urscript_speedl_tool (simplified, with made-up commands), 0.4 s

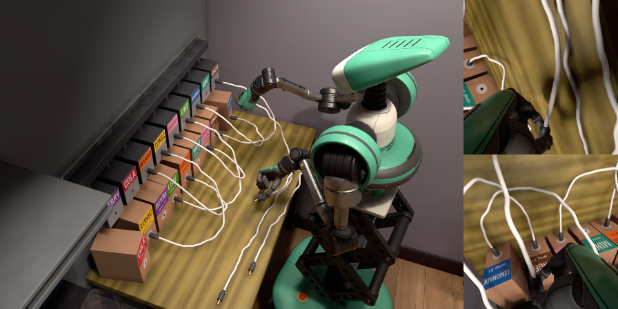R 42 1007 1435, -46 37 81, -21 84 -50, 3, tips 16 35 124, 15 61 126, 7 45 61, -10 44 55, -22 42 50. L 120 1202 1065, -49 59 -65, 43 -48 -76, 3, tips 17 -34 123, 16 -60 125, 7 -45 62, -10 -43 56, -22 -42 51. Base. Camera 1264, 0 68 73, 100 0 0

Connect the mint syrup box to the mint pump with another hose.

right: speedl(in_tool([0.016, -0.007, -0.025, 0.06, -0.12, -0.17]), a=5)
right: rq_move(255)
right: set_thumb([0.000, 0.000, 0.000])
right: set_index([0.000, 0.000, 0.000])
right: set_middle([0.000, 0.000, 0.003])
right: set_ring([0.000, 0.000, 0.000])
right: set_little([-0.001, 0.000, 0.003])
left: speedl(in_tool([-0.014, -0.068, -0.089, 0.24, -0.37, 0.57]), a=5)
left: rq_move(255)
left: set_thumb([-0.009, 0.048, 0.030])
left: set_index([-0.012, -0.045, 0.033])
left: set_middle([0.000, 0.000, 0.000])
left: set_ring([0.000, 0.000, 0.000])
left: set_little([0.000, 0.000, 0.000])
set_base([0.000, 0.000, 0.000])
